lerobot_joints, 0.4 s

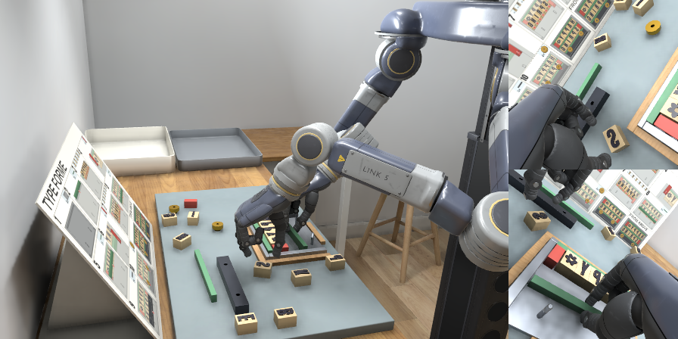R joints 23 28 -86 108 -15 -91 66, 427 0 46, 17 0 -98, 98 -2 17, 0, tips 14 35 124, 16 56 126, 7 45 63, -10 43 56, -22 41 51. L joints 41 57 -74 91 48 -75 15, 536 136 78, -12 5 -99, -89 43 13, 24, tips 15 -20 124, 15 -74 125, 6 -44 74, -10 -40 66, -21 -39 59. Torso joints 586. Base. Camera 756 858 518, -25 -90 -35, -97 26 3
{"right_j1.pos": 22.7, "right_j2.pos": 28.4, "right_j3.pos": -86.0, "right_j4.pos": 108.4, "right_j5.pos": -15.0, "right_j6.pos": -91.0, "right_j7.pos": 66.3, "right_grip.pos": 0, "right_thumb_x.pos": 14.5, "right_thumb_y.pos": 35.3, "right_thumb_z.pos": 124.2, "right_index_x.pos": 16.0, "right_index_y.pos": 55.9, "right_index_z.pos": 125.7, "right_middle_x.pos": 6.7, "right_middle_y.pos": 44.8, "right_middle_z.pos": 63.3, "right_ring_x.pos": -10.0, "right_ring_y.pos": 43.1, "right_ring_z.pos": 55.8, "right_little_x.pos": -21.7, "right_little_y.pos": 41.3, "right_little_z.pos": 50.7, "left_j1.pos": 41.0, "left_j2.pos": 56.7, "left_j3.pos": -73.8, "left_j4.pos": 90.8, "left_j5.pos": 48.2, "left_j6.pos": -75.3, "left_j7.pos": 15.2, "left_grip.pos": 25, "left_thumb_x.pos": 14.7, "left_thumb_y.pos": -19.8, "left_thumb_z.pos": 124.4, "left_index_x.pos": 15.2, "left_index_y.pos": -74.3, "left_index_z.pos": 125.2, "left_middle_x.pos": 6.1, "left_middle_y.pos": -43.8, "left_middle_z.pos": 74.0, "left_ring_x.pos": -10.2, "left_ring_y.pos": -40.4, "left_ring_z.pos": 65.9, "left_little_x.pos": -21.3, "left_little_y.pos": -39.4, "left_little_z.pos": 59.0, "t1.pos": 586.2, "forward.pos": 0.0, "left.pos": 0.0, "turn_left.pos": 0.0}

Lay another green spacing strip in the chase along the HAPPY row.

{"right_j1.pos": 31.9, "right_j2.pos": 25.4, "right_j3.pos": -101.0, "right_j4.pos": 109.5, "right_j5.pos": -31.4, "right_j6.pos": -85.6, "right_j7.pos": 72.0, "right_grip.pos": 8, "right_thumb_x.pos": 14.8, "right_thumb_y.pos": 28.2, "right_thumb_z.pos": 124.4, "right_index_x.pos": 14.9, "right_index_y.pos": 63.4, "right_index_z.pos": 125.9, "right_middle_x.pos": 6.7, "right_middle_y.pos": 44.8, "right_middle_z.pos": 64.2, "right_ring_x.pos": -10.0, "right_ring_y.pos": 42.8, "right_ring_z.pos": 56.7, "right_little_x.pos": -21.3, "right_little_y.pos": 41.3, "right_little_z.pos": 50.7, "left_j1.pos": 40.9, "left_j2.pos": 56.7, "left_j3.pos": -73.8, "left_j4.pos": 90.7, "left_j5.pos": 48.2, "left_j6.pos": -75.3, "left_j7.pos": 15.2, "left_grip.pos": 25, "left_thumb_x.pos": 14.8, "left_thumb_y.pos": -20.2, "left_thumb_z.pos": 124.5, "left_index_x.pos": 15.1, "left_index_y.pos": -74.1, "left_index_z.pos": 125.2, "left_middle_x.pos": 6.5, "left_middle_y.pos": -43.4, "left_middle_z.pos": 74.5, "left_ring_x.pos": -10.3, "left_ring_y.pos": -40.4, "left_ring_z.pos": 65.9, "left_little_x.pos": -21.7, "left_little_y.pos": -39.5, "left_little_z.pos": 58.4, "t1.pos": 586.2, "forward.pos": 0.0, "left.pos": 0.1, "turn_left.pos": 0.0}
